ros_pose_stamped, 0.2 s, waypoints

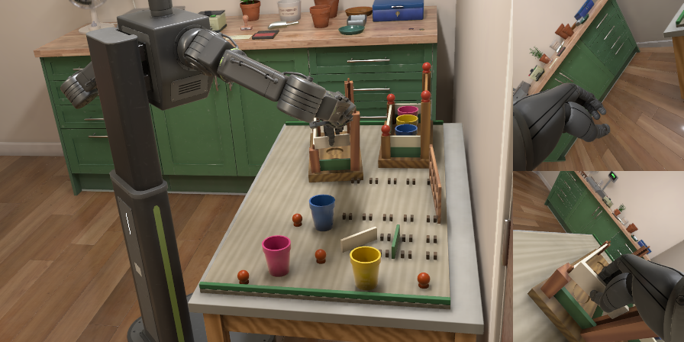R 431 -237 138, 12 15 -98, 44 88 19, 2, tips 13 33 102, 18 49 106, 4 47 106, -8 34 55, -18 33 50. L 241 494 178, -1 3 -100, -90 -43 -1, 16, tips 12 -25 105, 20 -53 106, 5 -54 105, -8 -34 56, -18 -33 50. Base. Camera -662 -1671 910, 45 79 -43, 84 -54 -10
right_pose: {position: {x: 0.4312, y: -0.2366, z: 0.1384}, orientation: {x: 0.229, y: 0.969, z: 0.087, w: 0.044}}
right_gripper: {position: 0.0025}
right_thumb: {thumb_x: 0.0128, thumb_y: 0.0332, thumb_z: 0.1016}
right_index: {index_x: 0.0183, index_y: 0.0491, index_z: 0.1061}
right_middle: {middle_x: 0.0039, middle_y: 0.0475, middle_z: 0.1060}
right_ring: {ring_x: -0.0080, ring_y: 0.0343, ring_z: 0.0551}
right_little: {little_x: -0.0177, little_y: 0.0328, little_z: 0.0501}
left_pose: {position: {x: 0.2408, y: 0.4945, z: 0.1784}, orientation: {x: -0.846, y: 0.534, z: 0.011, w: 0.010}}
left_gripper: {position: 0.0155}
left_thumb: {thumb_x: 0.0122, thumb_y: -0.0253, thumb_z: 0.1045}
left_index: {index_x: 0.0197, index_y: -0.0533, index_z: 0.1056}
left_middle: {middle_x: 0.0050, middle_y: -0.0536, middle_z: 0.1052}
left_ring: {ring_x: -0.0083, ring_y: -0.0336, ring_z: 0.0558}
left_little: {little_x: -0.0181, little_y: -0.0329, little_z: 0.0505}
base: {forward: 0.0000, left: 0.0000, turn_left: 0.000}

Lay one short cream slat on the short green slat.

right_pose: {position: {x: 0.4309, y: -0.2384, z: 0.1390}, orientation: {x: 0.238, y: 0.962, z: 0.116, w: 0.064}}
right_gripper: {position: 0.0000}
right_thumb: {thumb_x: 0.0155, thumb_y: 0.0470, thumb_z: 0.0946}
right_index: {index_x: 0.0170, index_y: 0.0407, index_z: 0.1029}
right_middle: {middle_x: 0.0041, middle_y: 0.0417, middle_z: 0.1034}
right_ring: {ring_x: -0.0080, ring_y: 0.0343, ring_z: 0.0552}
right_little: {little_x: -0.0176, little_y: 0.0328, little_z: 0.0502}
left_pose: {position: {x: 0.2408, y: 0.4947, z: 0.1783}, orientation: {x: -0.846, y: 0.534, z: 0.011, w: 0.010}}
left_thumb: {thumb_x: 0.0122, thumb_y: -0.0254, thumb_z: 0.1045}
left_index: {index_x: 0.0197, index_y: -0.0532, index_z: 0.1057}
left_middle: {middle_x: 0.0043, middle_y: -0.0537, middle_z: 0.1052}
left_ring: {ring_x: -0.0081, ring_y: -0.0336, ring_z: 0.0554}
left_little: {little_x: -0.0176, little_y: -0.0327, little_z: 0.0501}
base: {forward: 0.0000, left: -0.0001, turn_left: 0.000}
